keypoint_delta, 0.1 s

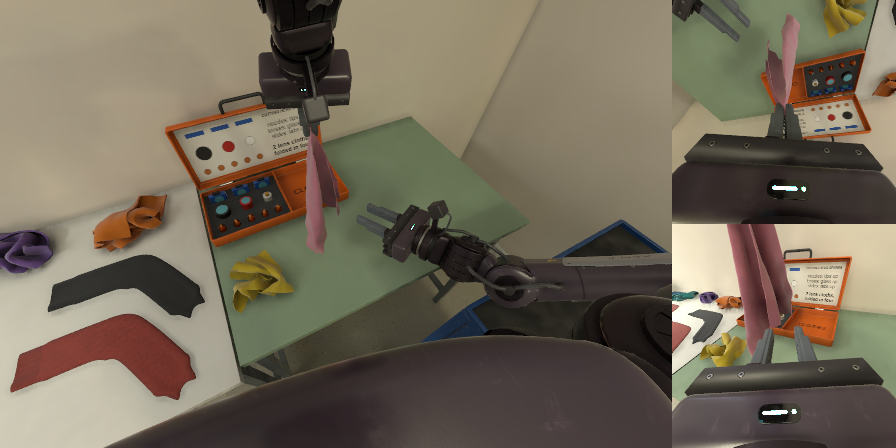R 68 448 344, -77 17 61, 62 0 78, 29. L -43 254 377, -4 94 34, -99 0 -11, 2. Base. Head -16 54. Camera 640, 0 81 58, 100 0 0

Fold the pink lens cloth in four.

R500500500 L500500500504500501495500500 B500500500 E500500
